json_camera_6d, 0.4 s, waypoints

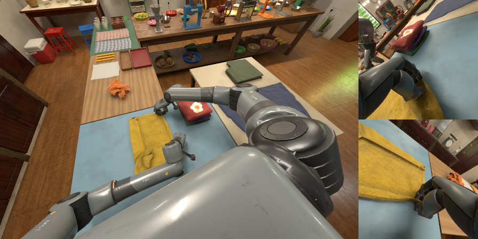R -120 -40 832, 0 55 84, -100 1 -1, 3, tips 18 42 119, 25 59 121, 6 64 123, -14 64 121. L 11 154 703, 1 55 83, -19 82 -54, 18, tips 17 -31 122, 25 -65 124, 6 -67 124, -14 -65 121. Base. Camera 688, 0 -55 -83
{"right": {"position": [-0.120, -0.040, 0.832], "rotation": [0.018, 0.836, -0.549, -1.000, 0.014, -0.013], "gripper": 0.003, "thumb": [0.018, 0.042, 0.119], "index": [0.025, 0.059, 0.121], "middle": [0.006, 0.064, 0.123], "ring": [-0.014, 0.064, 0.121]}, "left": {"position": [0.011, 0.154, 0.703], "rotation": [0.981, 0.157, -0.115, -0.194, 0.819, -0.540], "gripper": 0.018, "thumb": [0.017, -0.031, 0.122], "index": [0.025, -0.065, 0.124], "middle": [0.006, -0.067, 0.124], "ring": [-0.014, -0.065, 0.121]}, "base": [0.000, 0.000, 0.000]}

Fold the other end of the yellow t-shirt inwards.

{"right": {"position": [-0.122, -0.040, 0.832], "rotation": [0.018, 0.835, -0.549, -1.000, 0.014, -0.012], "gripper": 0.000, "thumb": [0.020, 0.058, 0.112], "index": [0.024, 0.047, 0.119], "middle": [0.006, 0.056, 0.121], "ring": [-0.014, 0.059, 0.121]}, "left": {"position": [0.011, 0.156, 0.702], "rotation": [0.981, 0.157, -0.115, -0.195, 0.819, -0.539], "gripper": 0.000, "thumb": [0.020, -0.060, 0.112], "index": [0.024, -0.047, 0.118], "middle": [0.006, -0.056, 0.121], "ring": [-0.014, -0.060, 0.121]}, "base": [0.000, 0.000, 0.000]}
